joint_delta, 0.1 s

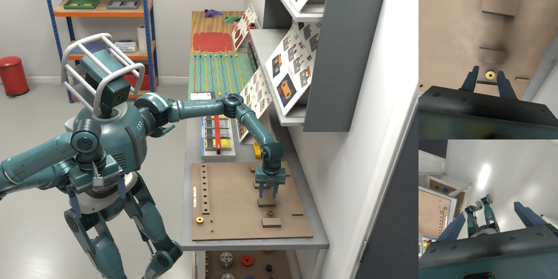R joints 151 58 -111 100 -53 115 -118, 349 -305 402, 0 0 -100, -30 -95 0, 110. L joints 95 48 -102 79 -85 82 154, 538 309 83, -1 0 -100, 84 55 -1, 41. Torso joints 393. Base. Camera 998 -727 1094, -48 67 -56, 81 59 1

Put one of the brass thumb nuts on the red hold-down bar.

R500500500500500500501500 L477439504425498482482500 B500500500
